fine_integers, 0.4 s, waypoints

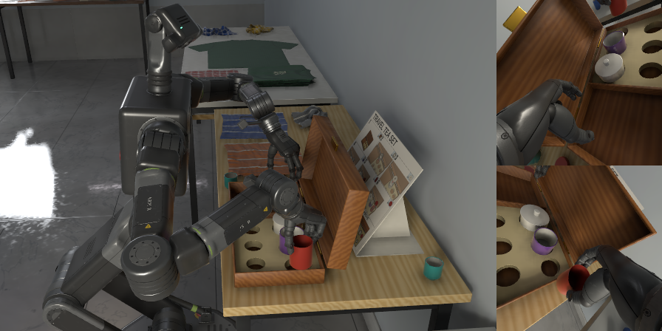R 360 -312 138, 0 0 -100, 78 62 0, 48, tips 16 13 125, 23 76 125, 5 77 125, -10 43 56, -22 42 51. L 363 75 122, 0 0 -100, -68 73 0, 75, tips 15 -2 124, 24 -92 126, 6 -92 125, -10 -40 66, -22 -39 60. Base. Camera 169 -1334 870, 6 89 -45, 100 -7 -1
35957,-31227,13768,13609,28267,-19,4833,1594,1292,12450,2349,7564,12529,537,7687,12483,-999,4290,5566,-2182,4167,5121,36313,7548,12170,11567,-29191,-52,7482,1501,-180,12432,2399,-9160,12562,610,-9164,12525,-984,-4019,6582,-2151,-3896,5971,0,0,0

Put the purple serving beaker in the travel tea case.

35913,-28790,13636,14502,27863,-29,3357,1682,3111,12233,2284,6819,12385,544,6729,12211,-1021,4236,5598,-2129,4124,5162,36650,15099,11379,13388,-28420,-3,7828,1499,58,12432,2399,-9360,12562,610,-9365,12525,-987,-4024,6536,-2142,-3949,5909,-2,0,1
